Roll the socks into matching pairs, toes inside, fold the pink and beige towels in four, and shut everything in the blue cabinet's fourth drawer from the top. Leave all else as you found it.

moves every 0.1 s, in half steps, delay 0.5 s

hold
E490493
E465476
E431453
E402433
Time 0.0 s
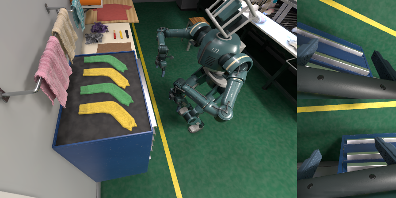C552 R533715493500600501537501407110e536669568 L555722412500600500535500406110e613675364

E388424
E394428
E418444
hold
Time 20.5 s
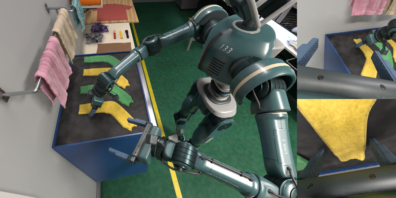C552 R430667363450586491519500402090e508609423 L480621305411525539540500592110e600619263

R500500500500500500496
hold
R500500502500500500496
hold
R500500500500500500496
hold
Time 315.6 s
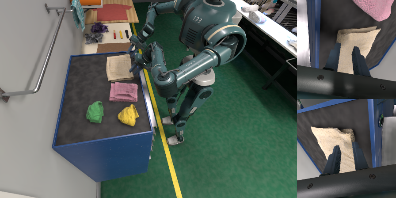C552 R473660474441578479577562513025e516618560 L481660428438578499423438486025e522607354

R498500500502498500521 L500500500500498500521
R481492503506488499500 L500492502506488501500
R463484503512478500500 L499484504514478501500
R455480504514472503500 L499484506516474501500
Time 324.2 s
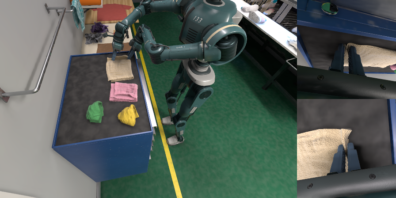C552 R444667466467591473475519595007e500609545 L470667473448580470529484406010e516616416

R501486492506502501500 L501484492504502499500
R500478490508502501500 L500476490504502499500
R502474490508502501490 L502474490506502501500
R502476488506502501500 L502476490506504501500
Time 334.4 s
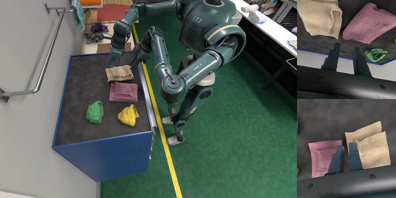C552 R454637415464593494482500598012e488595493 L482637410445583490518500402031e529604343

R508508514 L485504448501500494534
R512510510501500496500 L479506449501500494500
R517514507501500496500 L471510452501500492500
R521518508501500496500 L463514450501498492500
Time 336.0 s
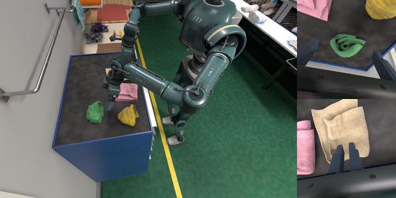C552 R468650434473596495482500598012e488604512 L454647361464593493518500402110e541602332

R500504500
R500524498
R502544498502500500500
R503544496
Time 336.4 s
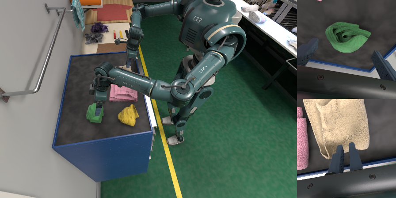C552 R474654435475597495482501598012e489607513 L443652357467594494518500402110e533603338

R501532492
R504520491
R504510489
R505504485
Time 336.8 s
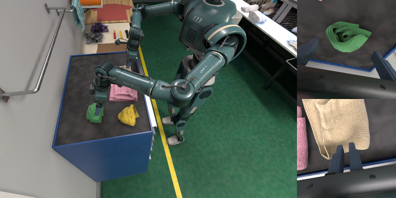C552 R474656435475597495482501598012e489608513 L443652357467594494518500402110e533603338

R504504480
R504502480
R503502482
R503502482
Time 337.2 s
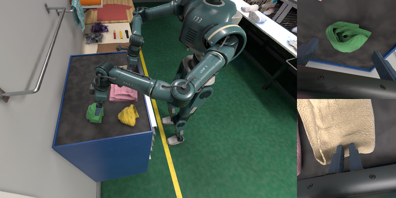C552 R475664434475597496482500598012e490611512 L443652357467594494518500402110e533603338

R503502482
R503502482
R503502482
R503502482
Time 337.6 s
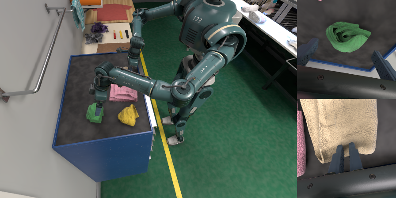C552 R475664430475597496482500598012e490612508 L443652357467594494518500402110e533603338

R503502482
R503502482
R503502482 L500500500
R503502484
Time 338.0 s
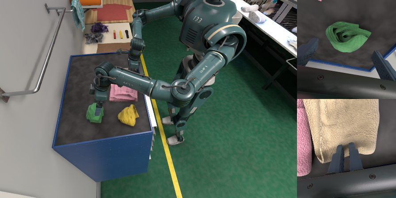C552 R476664426475597496482500598012e490612504 L443652357467594494518500402110e533603338

R503502484
R503502486
R502500490
R501486494
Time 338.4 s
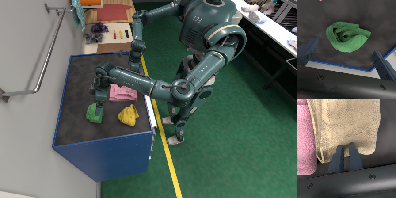C552 R477665422475597496482500598012e490612500 L443651357467594494518500402110e533603338

R498470498
R498462500
R499460504
R501462516
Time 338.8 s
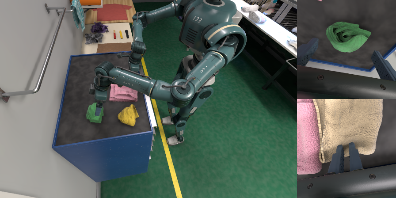C552 R478665419474597496482500598012e491612497 L443651357467594494518500402110e533603338

R501462529
R500460543
R500458555
R499458567
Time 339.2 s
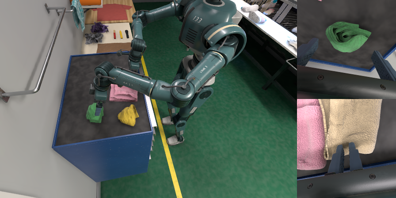C552 R478659418474597495482500598012e490610496 L443652357467594494518500402110e534603338

R501460569
R500474545
hold
hold
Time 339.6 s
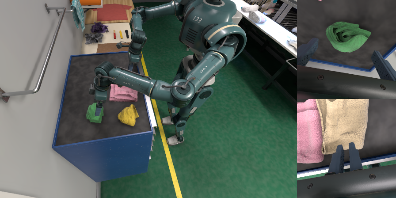C552 R478651424474597495482500598012e489606502 L443651357467594494518500402110e534603338

hold
L491516502
L483532503
R500500500 L482538501
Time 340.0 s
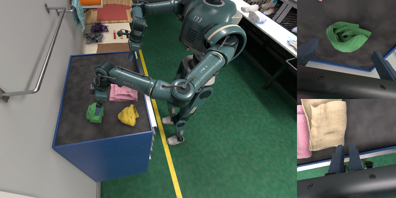C552 R478643437474596495482500598012e488602514 L443651357467594494518500402110e534603338

L484534499500498500500
L488528498
L491524496
L493522495
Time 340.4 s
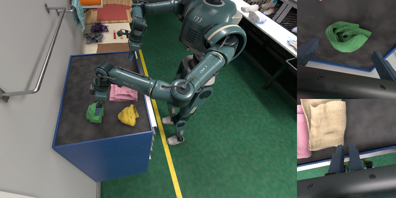C552 R478643437474597496482500598012e488602514 L443653357466594494518500402110e533603339

L493520495
L495518495
L497516493
L497514493
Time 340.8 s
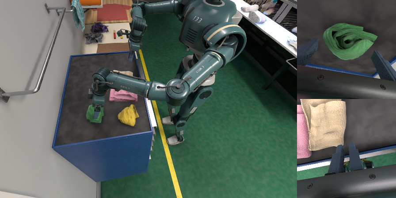C552 R478643437474597496482500598012e488602514 L439660357467594493519500402110e530606342

L497512493
hold
L500502498
hold
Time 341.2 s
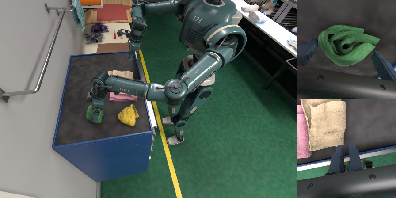C552 R478643437474597496482500598012e488602514 L438665356467594493519500402110e530608344

hold
hold
L500502500
L500504500
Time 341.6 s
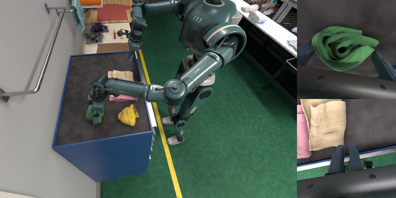C552 R478643437474597496482500598012e488602514 L437667355467594493519500402110e529609344

L500506500
L500504500
L500504500
L500504500
L500506500
L500506500
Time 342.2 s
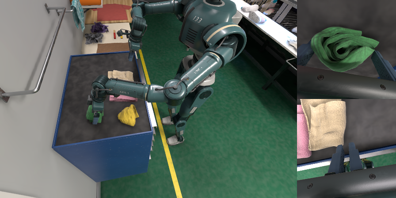C552 R478643437474597496482500598012e488602514 L438668355467594493519500402110e529609344

hold
hold
hold
hold
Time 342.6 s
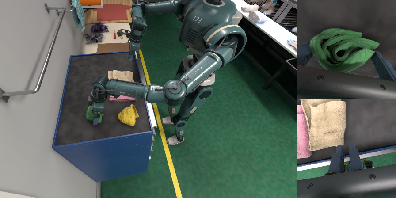C552 R478643437474597496482500598012e488602514 L438669355467594493519500402110e529610344

L500504500
L500506500
L500500500
hold
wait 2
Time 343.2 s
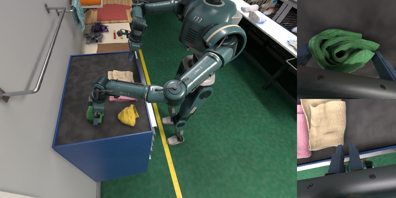C552 R478643437474597496482500598012e488602514 L438669355467594493519500402110e530610344

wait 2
L500500500500500500497
hold
L500500500500500500497
hold
L500500500500500500497
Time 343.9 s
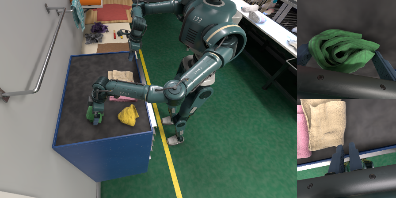C552 R478643437474597496482500598012e488602514 L438670355467594493519500402110e529610345

hold
L500500500500500500497
hold
L500500500500500500497
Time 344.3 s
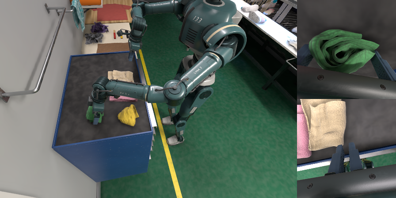C552 R478643437474597496482500598012e488602514 L438670355467594493519500402104e529610345

hold
L500500500500500500497
hold
hold
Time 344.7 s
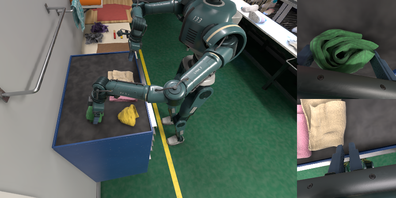C552 R478643437474597496482500598012e488602514 L438670355467594493519500402098e529610345

hold
hold
hold
hold
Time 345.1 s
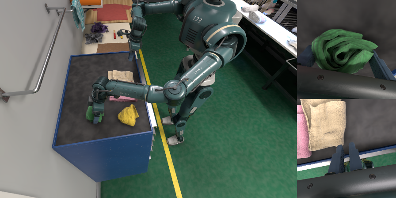C552 R478643437474597496482500598012e488602514 L438670355467594493519500402092e529610345

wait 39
L500500500500500500497
hold
L500500500500500500497
hold
L500500500500500500497
hold
L500500500500500500496
hold
L500500500500500500497
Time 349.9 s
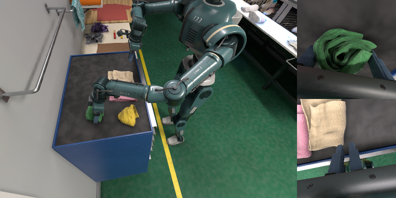C552 R478643437474597496482500598012e488602514 L438670355467594493519500402087e529610345

hold
L500500500500500500497
hold
L500500500500500500497
